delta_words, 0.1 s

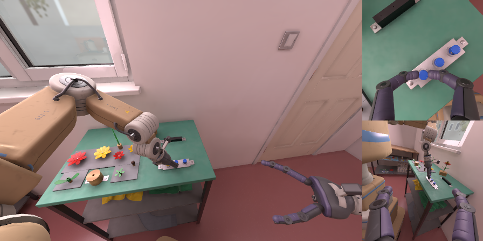R 260 362 162, -94 21 27, 23 -19 95, 126, tips 0 -74 146, 0 74 147. L -64 510 343, 19 91 36, 89 0 -46, 14, tips 0 17 130, 0 -14 130. Base. Camera 530, 0 60 80, 100 0 0

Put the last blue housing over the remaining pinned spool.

R right 0 tipaway 0 L left 1 close 14t500497499i500504498 B500500500
